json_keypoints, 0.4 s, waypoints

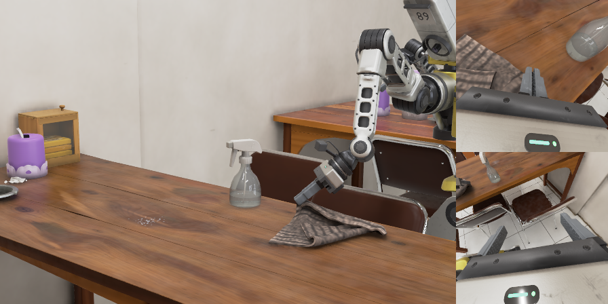R 330 -7 284, 34 76 -55, 93 -34 10, 110. L 96 694 59, 55 53 -64, 70 -72 0, 3. Camera -1032 2164 583, 67 -71 -21, -73 -69 0
{"right": {"points": [289.8, -98.0, 350.2, 269.4, 15.7, 277.5, 390.9, -28.9, 290.0]}, "left": {"points": [30.3, 630.2, 136.5, 104.4, 685.5, 59.2, 88.1, 702.3, 59.2]}}

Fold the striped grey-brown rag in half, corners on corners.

{"right": {"points": [289.8, -98.0, 350.1, 269.5, 15.7, 277.4, 391.0, -28.9, 289.8]}, "left": {"points": [36.5, 621.5, 114.1, 110.8, 676.4, 36.8, 97.2, 691.1, 36.8]}}
